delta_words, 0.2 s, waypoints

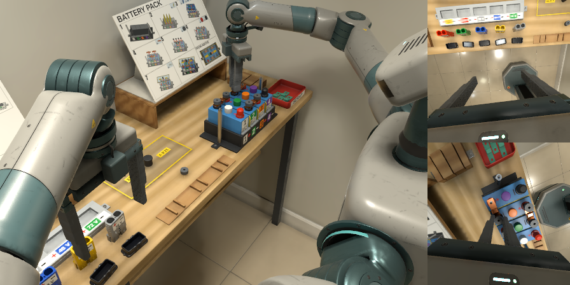R 75 669 1165, 0 100 0, 37 0 -93, 24. L -169 511 432, 0 100 0, 53 0 85, 128. Base. Camera 803, 0 62 79, 100 0 0

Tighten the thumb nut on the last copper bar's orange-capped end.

R right 0 cw 36 close 24 L right 0 B500500500
